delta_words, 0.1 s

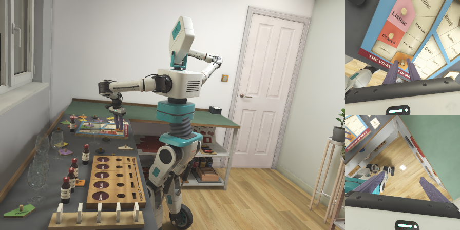R 74 192 2217, 0 100 0, 55 0 84, 128. L -330 575 1893, 14 97 20, -82 0 57, 31. Base. Camera 614, 3 22 98, 99 -13 0

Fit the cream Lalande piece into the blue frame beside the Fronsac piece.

R right 0 L up 2 tipaway 0 B500500500
